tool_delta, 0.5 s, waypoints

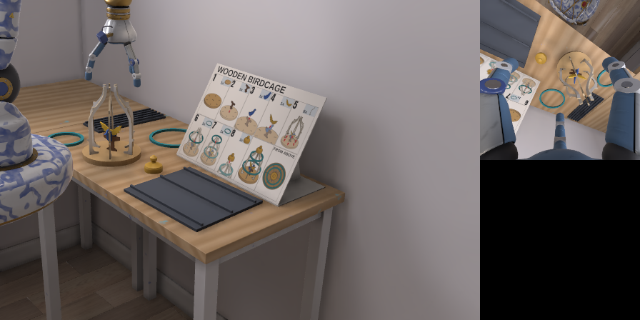R -295 408 1516, 0 100 0, -70 0 71, 141, tips 0 -78 147, 68 39 147, -68 40 147. Base. Camera 1478, 2 38 92, 100 -6 0

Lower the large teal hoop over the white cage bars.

R390493553500500500461t500515500i479488500m519488500 B500500500
